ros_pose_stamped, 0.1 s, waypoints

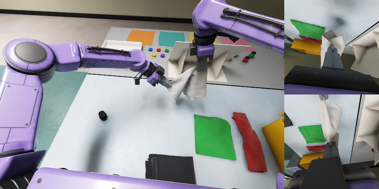R 543 -196 322, 0 -26 -97, 100 0 0, 3. L 544 -83 197, 0 -76 -65, 100 0 0, 3. Base. Head 6 54. Camera 123 7 684, 58 6 -81, 10 -100 0
right_pose: {position: {x: 0.5428, y: -0.1963, z: 0.3220}, orientation: {x: 0.702, y: 0.700, z: -0.093, w: 0.094}}
right_gripper: {position: 0.0032}
left_pose: {position: {x: 0.5439, y: -0.0833, z: 0.1972}, orientation: {x: 0.643, y: 0.641, z: -0.298, w: 0.295}}
left_gripper: {position: 0.0030}
base: {forward: 0.0000, left: 0.0000, turn_left: 0.000}
head: {pan: 0.100, tilt: 0.950}

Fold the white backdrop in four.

right_pose: {position: {x: 0.5374, y: -0.1950, z: 0.3308}, orientation: {x: 0.701, y: 0.703, z: -0.086, w: 0.087}}
right_gripper: {position: 0.0028}
left_pose: {position: {x: 0.5376, y: -0.0678, z: 0.2319}, orientation: {x: 0.644, y: 0.642, z: -0.294, w: 0.294}}
left_gripper: {position: 0.0061}
base: {forward: 0.0000, left: 0.0000, turn_left: 0.001}
head: {pan: 0.100, tilt: 0.961}
